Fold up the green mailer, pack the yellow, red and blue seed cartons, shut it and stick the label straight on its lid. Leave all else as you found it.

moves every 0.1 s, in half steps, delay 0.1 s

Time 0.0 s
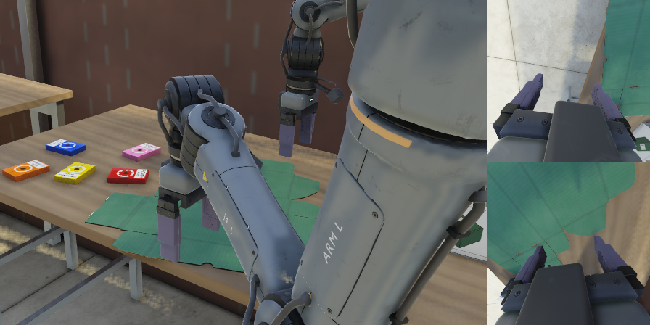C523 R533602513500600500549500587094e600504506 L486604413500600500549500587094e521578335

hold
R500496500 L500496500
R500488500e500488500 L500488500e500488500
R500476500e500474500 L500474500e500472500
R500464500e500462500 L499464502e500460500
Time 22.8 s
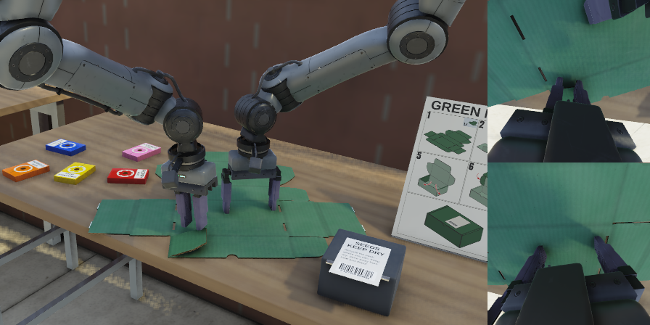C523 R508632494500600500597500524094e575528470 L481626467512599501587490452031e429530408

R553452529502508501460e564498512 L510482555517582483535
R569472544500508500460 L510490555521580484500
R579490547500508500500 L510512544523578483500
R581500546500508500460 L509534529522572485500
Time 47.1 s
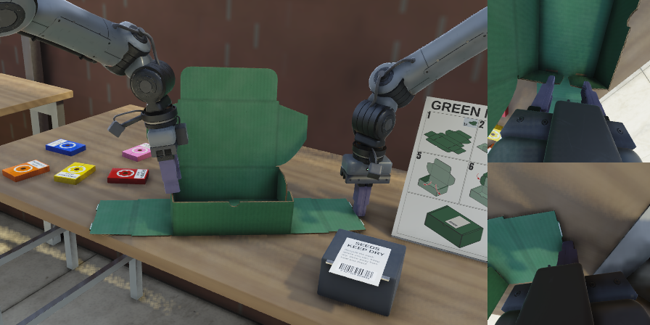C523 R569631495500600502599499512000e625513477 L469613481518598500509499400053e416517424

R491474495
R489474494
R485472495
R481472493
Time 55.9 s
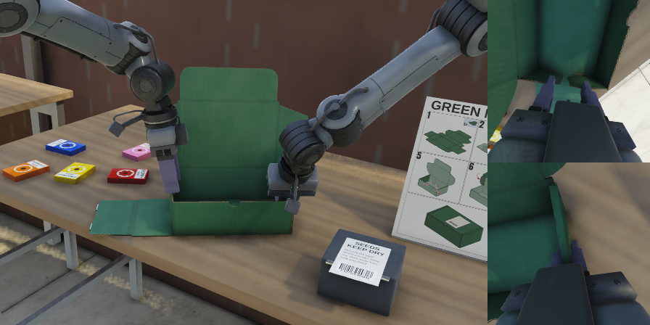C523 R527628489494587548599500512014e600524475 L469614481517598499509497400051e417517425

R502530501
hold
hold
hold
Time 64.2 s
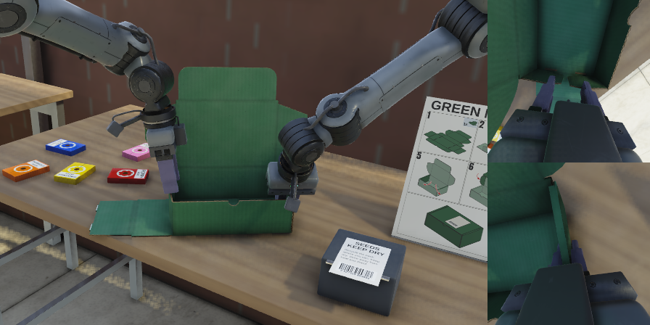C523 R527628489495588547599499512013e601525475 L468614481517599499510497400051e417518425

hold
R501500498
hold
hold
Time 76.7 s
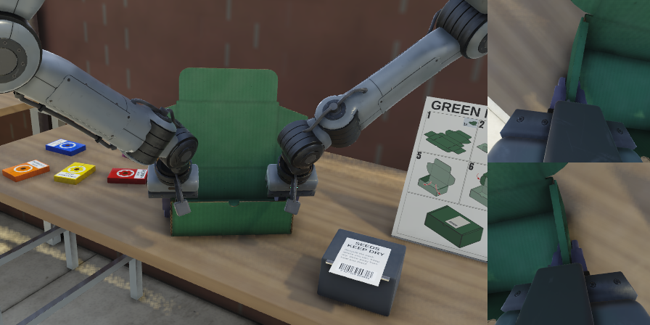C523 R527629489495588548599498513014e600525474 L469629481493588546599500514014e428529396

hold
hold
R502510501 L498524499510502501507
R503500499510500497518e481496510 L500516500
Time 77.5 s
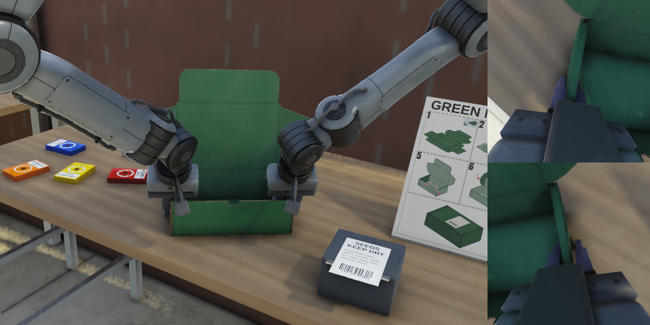C523 R527628489496587549599497513032e599524475 L469629481493588547599500514014e427529396

hold
R501498496
R503462492
R503420491502500501500
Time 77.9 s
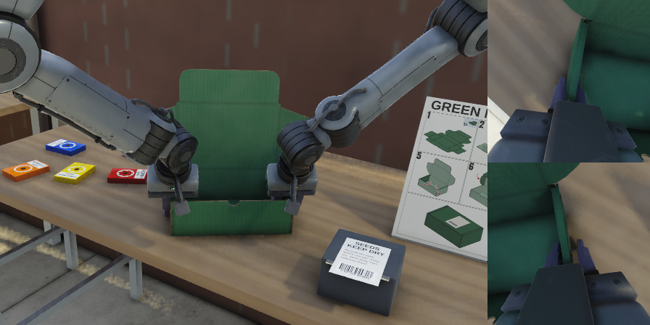C523 R527627489496586550599497513032e599524476 L469629481494588547599500514014e427529396

R508402494
R517404493499500502468
R540414501
R563428514502500501500
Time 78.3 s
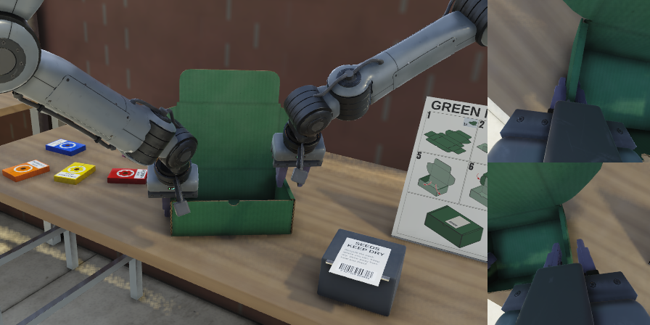C523 R530606487495586550599498513032e614517480 L469629481494588547599500514014e427529396

R571446538502500501500e576448514
R565462561e578456496
R551472579499500502500e568476475
R535482588e549492470
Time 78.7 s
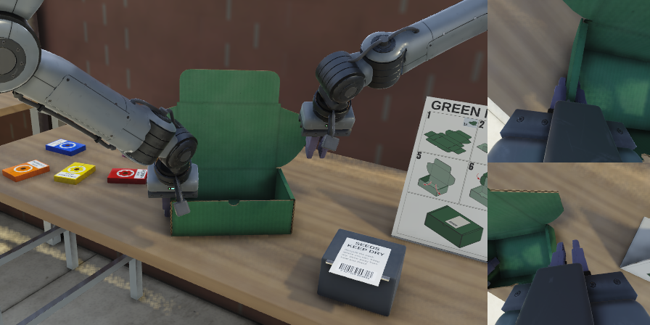C523 R542595495494586551599499513009e626509481 L469629481494588547599500514014e427529396

R510490597e515506482
R487498591499500502500e484516497
R466502549
R459502502
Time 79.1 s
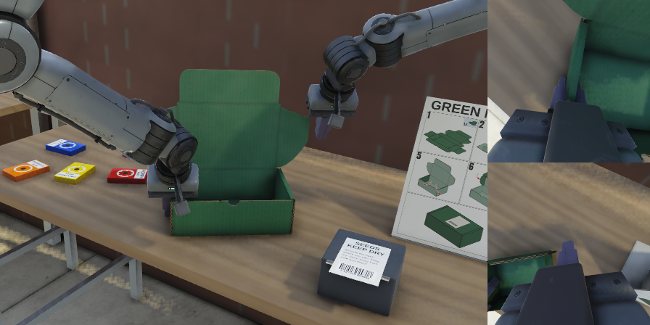C523 R545593515493586550599500514000e630510477 L469629481494588547599500514014e427529396

R473502469
R488502456
R490504445
R481504445
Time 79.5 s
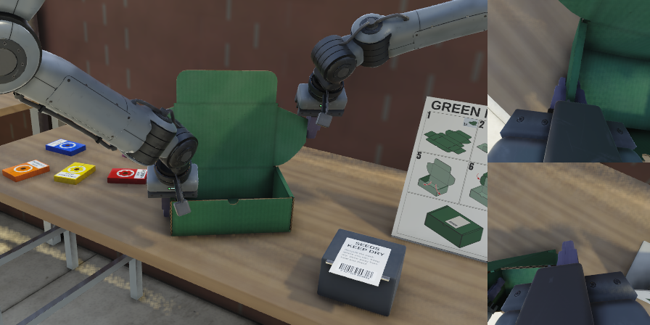C523 R540593512493586550599500513000e627512477 L468629481492588547599500516014e428529396

R467504448
R458502458
R452500468
R450502478
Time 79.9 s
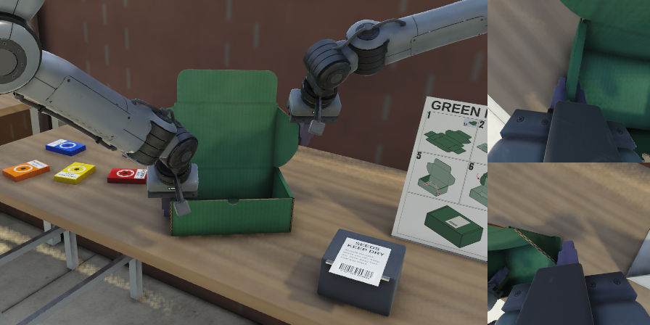C523 R534593502493586550599500514000e623515477 L468629481492588547599500516014e428529396

R447502483
R443500486
R444500497
R448500509
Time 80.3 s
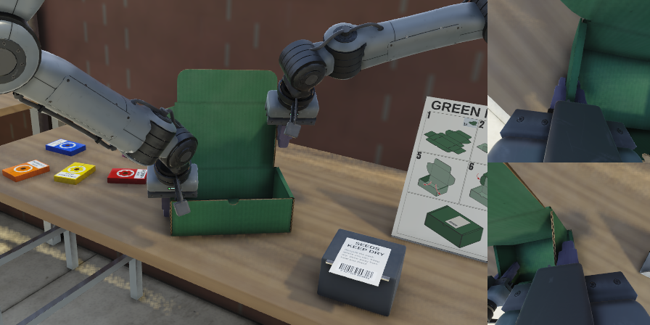C523 R522593498493586550599500513000e613520477 L468629481493588547599500515014e428529396

R455500518
R465500526
R481500531
R491500533e487496508
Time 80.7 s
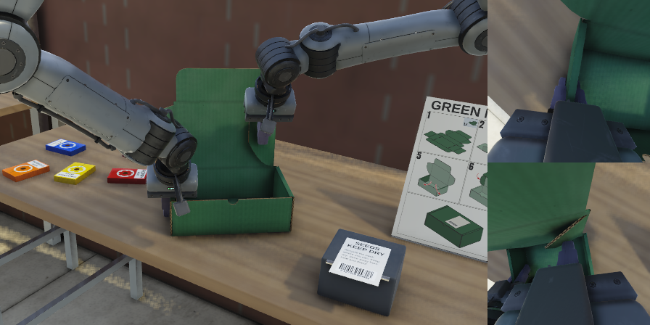C523 R512593503493586550599500513000e603524475 L468629481493588547599500515014e427529396

R497500533e490494509
R498500529e494498504
R501500515
R503498499
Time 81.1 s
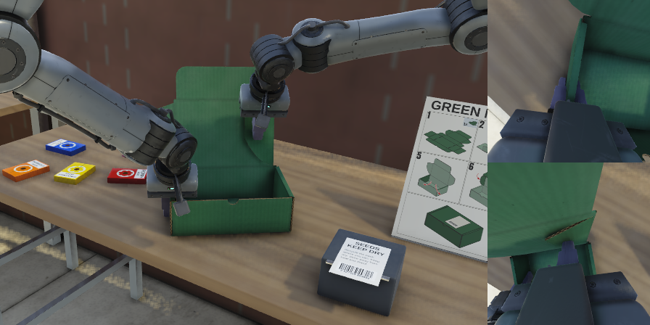C523 R511594509493586550599500514000e601523476 L468629481493588547599500515014e428529396

R511500463
R521502427
R537502413
R548500417
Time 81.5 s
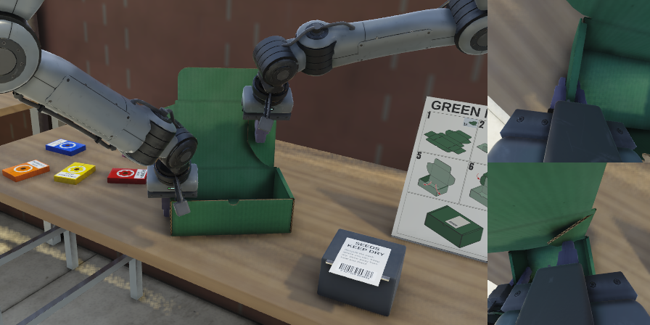C523 R513593501493586550599500514000e604523476 L468629481493588547599500515014e428529396

R558498425 L503508499
R560498432 L503502499506502500518
R540500459 L503502499
hold
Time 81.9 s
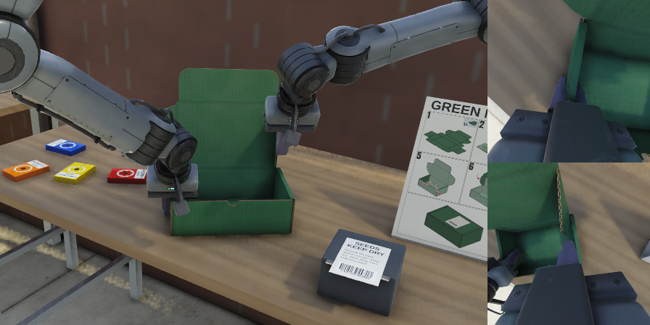C523 R524593485493586550599500514000e611518480 L468628481494588548599500514014e427529396

hold
hold
L501506496504500501500
hold
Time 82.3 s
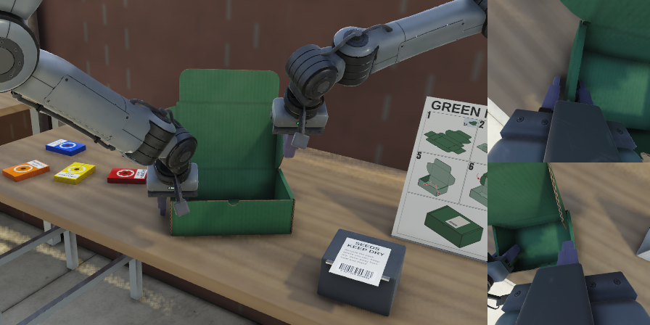C523 R526593483493586550599500513000e612517481 L469628482494587549599500514032e427529396

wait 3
R501500498
R498498499
hold
hold
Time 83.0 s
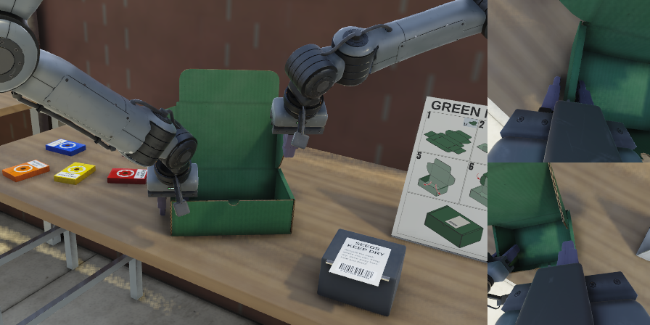C523 R526593483493586550599500514000e612517480 L468628482493587549599500514032e427529396

hold
R507508487500500500532 L501464492e477486492
R512514479 L500420487e456472480
R510518478 L495400490e451466476
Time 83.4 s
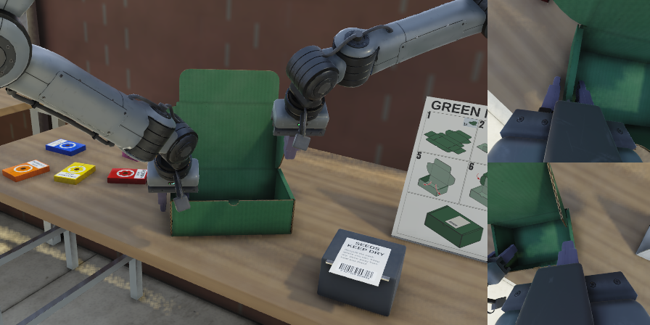C523 R527594481493586550599500514000e612517481 L469622480493587549599500513032e425528395

R507526486 L488402492502500501468e453464477
R505554498 L465412492e447456477
R500580511501500498500 L437426497e442448478
R496590522 L421444514e450450487
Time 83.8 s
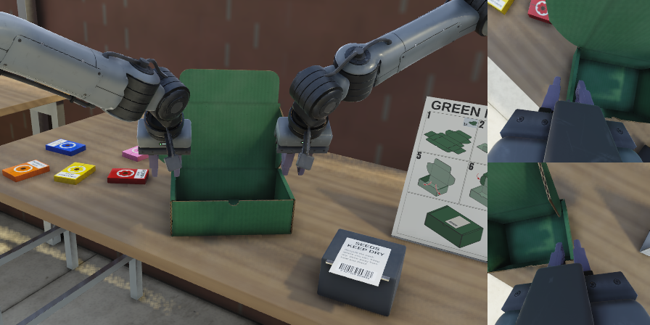C523 R528603480493586551599500514028e608516483 L463602478493586550599500513029e414519390

R496588528 L421458538e463462502
R500570525 L431472563e480484521
R499546515499500497478e477512492 L443480577e496504535
R500524506 L466490590e516522550
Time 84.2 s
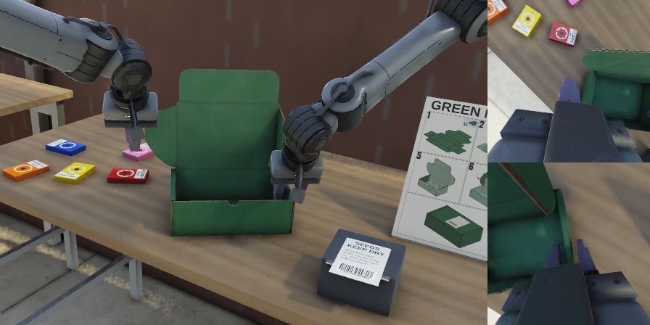C523 R527620485494586551599499513032e600519482 L447594488493586550599500513000e406511390

R499508502 L490496590e527532561
R504508499 L522500557e529528544
R502512501 L540502514e521520518
L533504478e506506494
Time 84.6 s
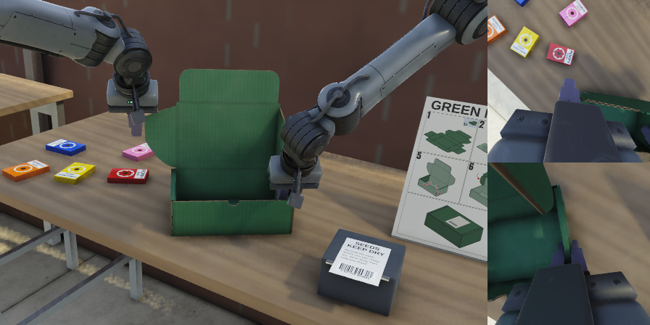C523 R527622486495586551599498513014e598520481 L447593503493586550599500513000e410517400

R501510498500500500500 L525504460e495496479
R499510497500500500495 L528504450e492492474
L537504449e496496475
L545504456e502502484
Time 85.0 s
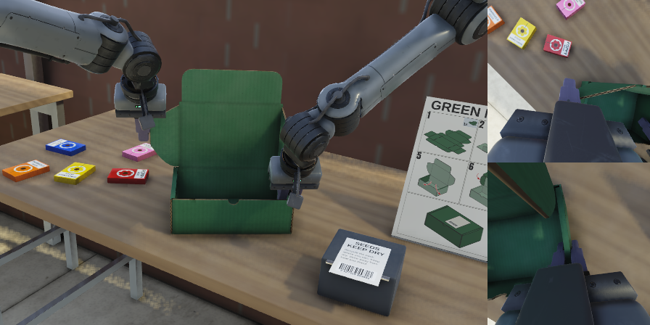C523 R527622486495586551599498512014e598520481 L452593496493586550599500514000e410516397

L552502467e508508494
L555500481
L556500492
L558500497
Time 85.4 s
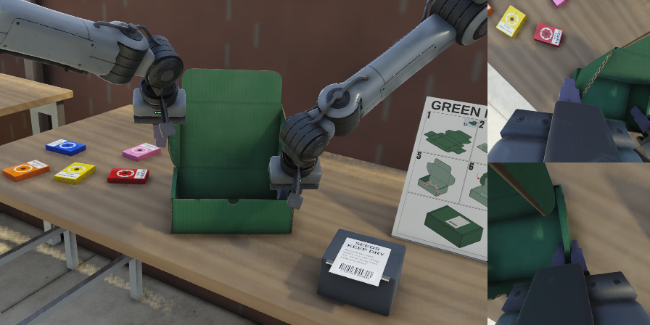C523 R527622486495586551599499512014e598520481 L463594490493586550599500513000e411518395

L559500502
L555500511
L548500525
L539500533
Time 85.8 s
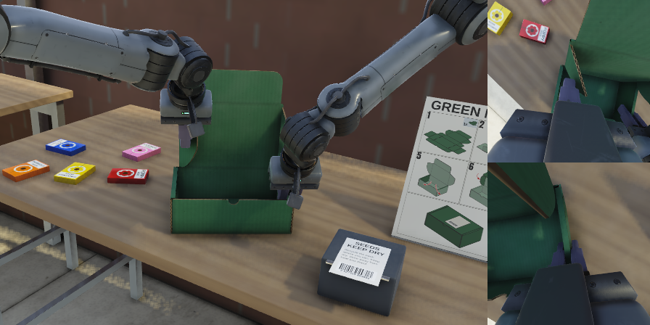C523 R527622486495586551599499512014e598520481 L475594492493586550599500514000e417523400

L528500535
L511500536
L500498536e517508519
L495500532
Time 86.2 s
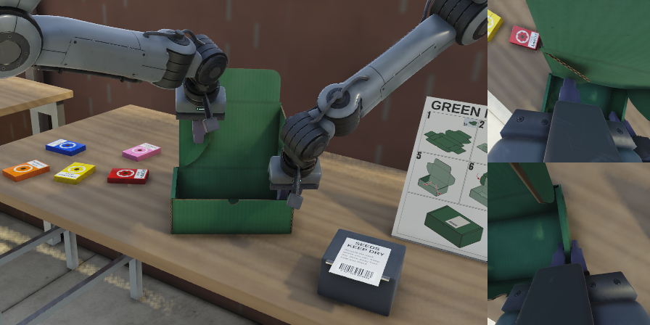C523 R527622486495586551599499512014e598520481 L480594500493586550599500513000e424527406

L494500530
L496498518
L497498501
L501500468
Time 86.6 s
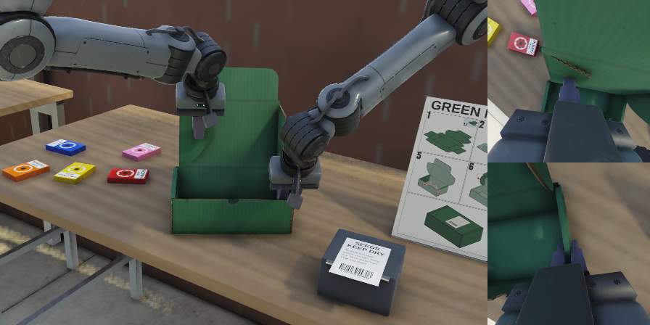C523 R527622486495586551599499512014e598520481 L479593505493586550599500513000e427528409

R499510497500496500518 L500502439
R499504497 L497502425
R499500497 L490502425
R499498497 L481500428
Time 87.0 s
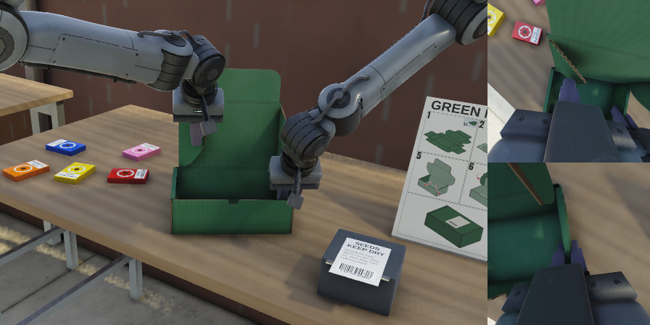C523 R527622486495586551599499512016e598520481 L479593493493586550599500513000e421525404

L471498432e452462473
L459500443e454460469
R500492500 L447504452e457458466
R504458489 L439506464
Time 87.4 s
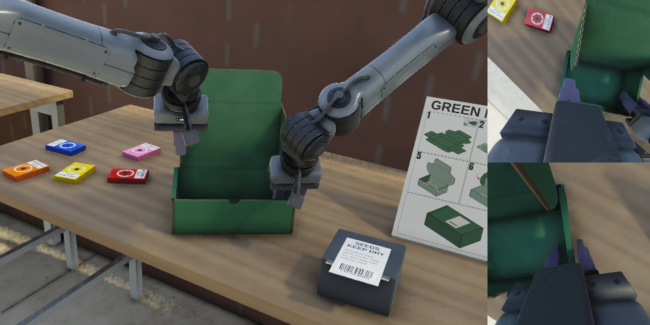C523 R527622485494586551599499513032e598520482 L471593479493586550599500513000e411517397

R509420480 L430506475
R522404480 L429506486
R535404485 L434508489
R551408493 L457506495
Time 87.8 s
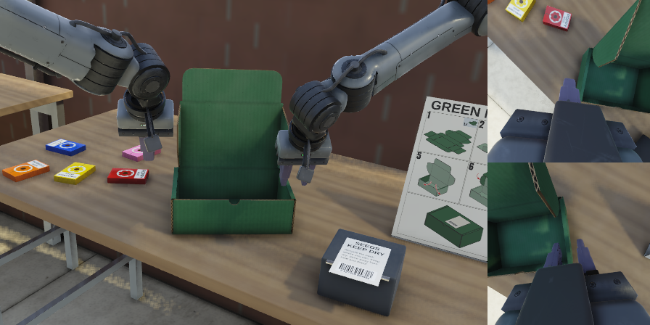C523 R530605481494586551599499513032e606516484 L456594474493586550599500513000e402507391

R563416497500502500500
R570420499
R570420499499500502500
R570420499
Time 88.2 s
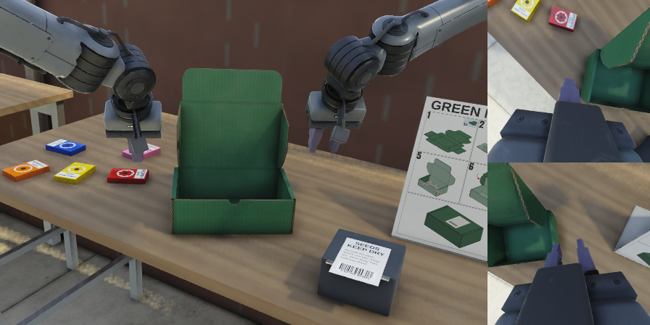C523 R544586480494586550599499513032e622507486 L453595473493586550599500513000e400504389

R566426500e572438495
R540456499e546464491
R515486499e515490495
R500500500
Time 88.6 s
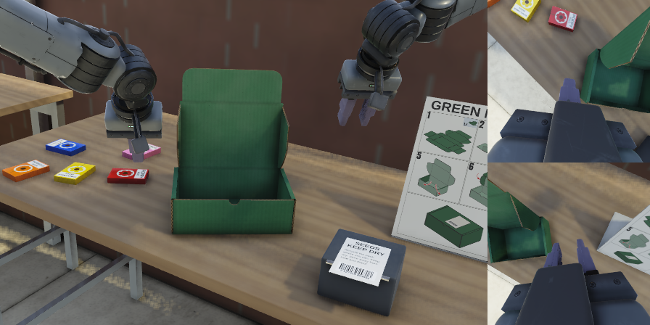C523 R555573480493586550599500513032e636494486 L453595473493586550599500513000e400504389

hold
hold
R497500501 L499500497500498500500 B500500499
R496500501500498500500 L494500494 B500500496
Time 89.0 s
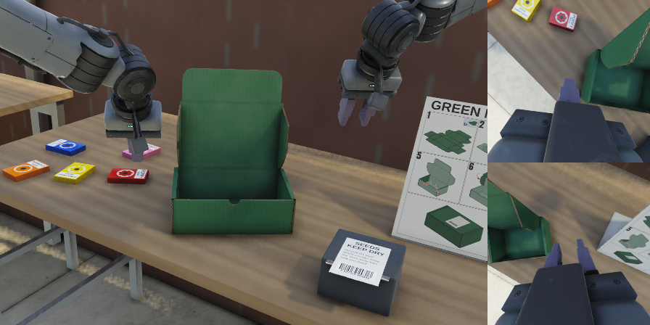C523 R555573480493586550599500513032e637494486 L453595473493586550599500513000e400504389

R494500500 L493500489500498500500 B500499493
R489500502500496500500 L491500488500496500500 B501499491
R487500502500494500500 L488500485500494500500 B501499489
R482500502500494500500 L485500482500494500500 B501499486
